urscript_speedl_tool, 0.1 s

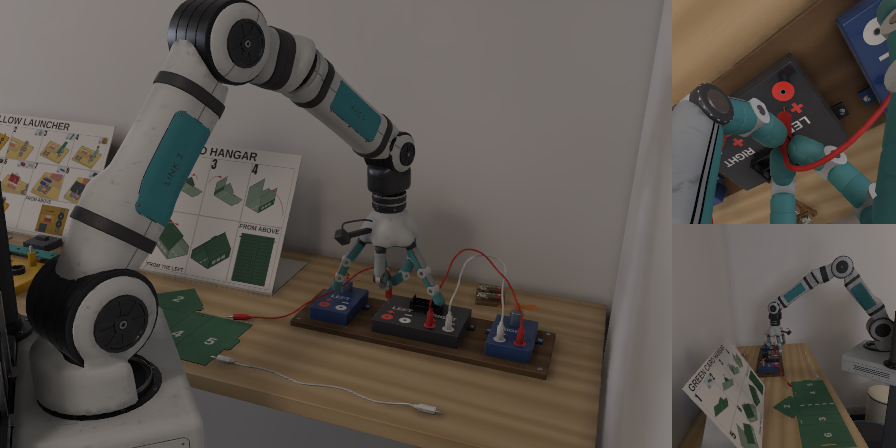R 110 518 1160, 5 100 3, 37 -4 93, 6, tips 0 -11 132, 90 -29 145, 6 9 133, -7 8 133, -100 -32 140. Base. Camera 617, 1 33 94, 100 -3 0

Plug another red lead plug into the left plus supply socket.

speedl(in_tool([0.000, -0.003, 0.015, 0.00, 0.00, 0.00]), a=5)
rq_move(255)
set_thumb([0.000, 0.000, 0.000])
set_index([0.000, 0.000, 0.000])
set_middle([0.000, 0.000, 0.000])
set_ring([0.000, 0.000, 0.000])
set_little([0.000, 0.000, 0.000])
set_base([0.000, 0.000, 0.00])
